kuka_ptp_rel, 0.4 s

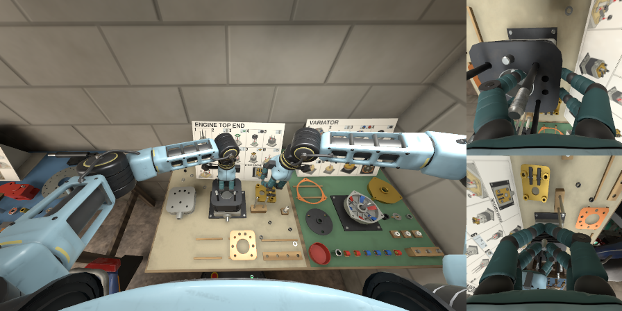R joints 96 53 -113 121 -95 58 66, 413 -130 1020, 8 25 -97, -100 -1 -8, 0, tips 19 -6 130, 19 7 130, -19 11 131, -19 -11 132. L joints 66 18 -88 85 -111 85 68, 443 25 941, -5 2 -100, 100 -1 -5, 43, tips 19 28 130, 19 -31 131, -19 -30 131, -19 29 130. Torso joints 833. Base. Head 0 52. Camera 133 -1 1526, 62 0 -79, 0 -100 0

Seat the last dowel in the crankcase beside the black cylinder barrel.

R: PTP_REL {A1 -0.09, A2 -0.19, A3 0.05, A4 -0.48, A5 0.29, A6 -0.02, A7 -0.36}
R: GRIP(0.1)
R: SET_thumb({thumb_x 0.0, thumb_y 0.9, thumb_z -0.2})
R: SET_index({index_x 0.0, index_y -1.9, index_z -0.3})
R: SET_middle({middle_x 0.0, middle_y -2.1, middle_z -0.4})
R: SET_ring({ring_x 0.0, ring_y 1.4, ring_z -0.2})
L: PTP_REL {A1 -0.70, A2 -0.02, A3 -0.84, A4 -0.28, A5 -1.64, A6 -1.55, A7 0.33}
L: GRIP(47.5)
L: SET_thumb({thumb_x -0.5, thumb_y 35.9, thumb_z 13.8})
L: SET_index({index_x 0.0, index_y -51.0, index_z 25.2})
L: SET_middle({middle_x 0.0, middle_y -50.5, middle_z 25.1})
L: SET_ring({ring_x 0.0, ring_y 50.8, ring_z 24.5})
